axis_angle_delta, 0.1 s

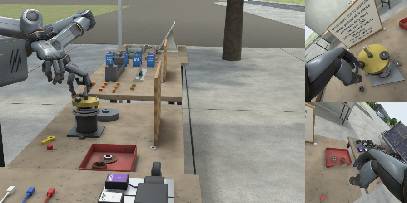R 604 -261 293, 1 1 -100, 93 -37 0, 33, tips 17 22 123, 26 71 124, 6 71 124, -13 40 67. L 495 40 164, 1 0 -100, -80 -60 0, 33, tips 15 -23 124, 26 -73 125, 6 -71 124, -13 -40 67. Base. Camera 1489 -1344 591, -40 87 -27, 91 42 1

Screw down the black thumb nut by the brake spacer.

right position: 0.0 -0.3 -0.1; rotation: 0.97 0.08 -0.24 0.1; gripper: 3.3; thumb: 0.0 0.0 0.0; index: 0.0 0.0 0.0; middle: 0.0 0.0 0.1; ring: 0.0 0.0 0.0
left position: 1.2 -2.2 0.0; rotation: 0.28 0.83 -0.49 0.2; gripper: 3.1; thumb: 0.1 0.0 0.0; index: 0.0 0.3 0.0; middle: 0.0 0.0 0.0; ring: 0.0 0.0 -0.1
base: 0.0 0.0 0.1
